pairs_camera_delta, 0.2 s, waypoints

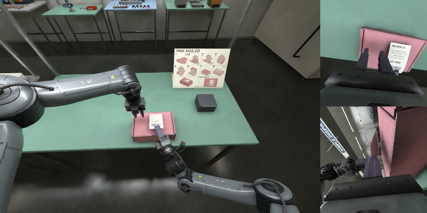R -15 120 662, -40 -72 57, 0 62 79, 0. L -118 44 683, 5 57 82, 100 -8 -1, 30. Base. Head 8 52. Camera 712, 0 -61 -79

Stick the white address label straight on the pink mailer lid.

R: position x=+1 y=+10 z=+13 rotation rx=+0.0 ry=+0.0 rz=-0.1 grip=+1 | L: position x=+34 y=-2 z=+5 rotation rx=-3.0 ry=-2.0 rz=+1.5 | base forward=+0 left=+0 turn_left=+0.0
